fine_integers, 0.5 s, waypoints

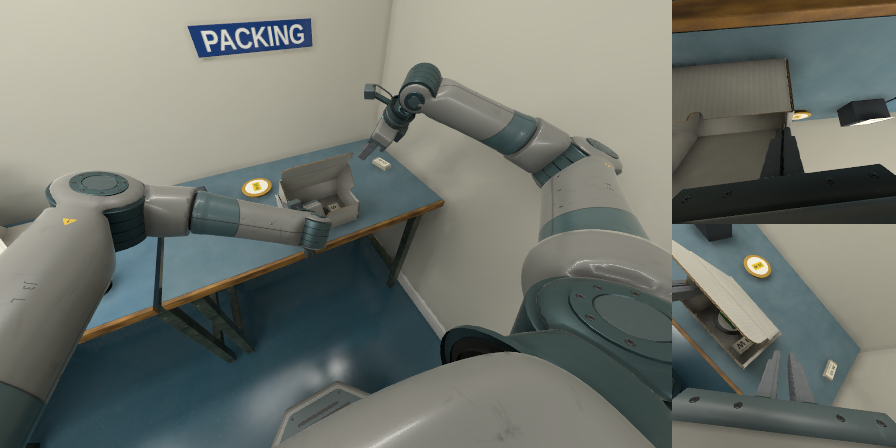R 663 -391 1037, 56 8 -82, 57 -77 30, 15. L 676 -127 909, 89 3 -45, -5 100 -4, 2. Base. Camera 127 -37 1410, 61 -29 -74, -43 -90 0
66338,-39113,103653,27036,10178,8752,1476,67636,-12712,90875,-743,20357,-54,206,0,0,0

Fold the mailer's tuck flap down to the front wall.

69211,-37976,107122,24231,15382,6552,1476,67725,-12643,90832,-766,20449,48,0,-9,1,-5
